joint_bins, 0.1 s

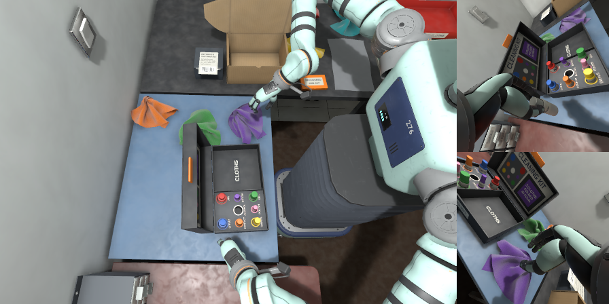R joints 74 75 -82 143 60 -79 105, 386 -169 151, 0 0 -100, 97 26 0, 27, tips 13 20 104, 18 60 105, 4 60 105. L joints 33 58 -14 102 106 -89 3, 496 284 161, 0 0 -100, -61 79 0, 13, tips 13 -25 104, 18 -51 106, 4 -52 105. Torso joints 266. Base. Camera 518 294 870, -2 -39 -92, -100 1 2

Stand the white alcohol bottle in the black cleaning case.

128 128 128 128 128 128 128 88 128 128 128 128 128 128 128 128 128 127 129 125 137 116 132 148 0 128 129 128 128 128 128 128 128 128 128 128 128 128
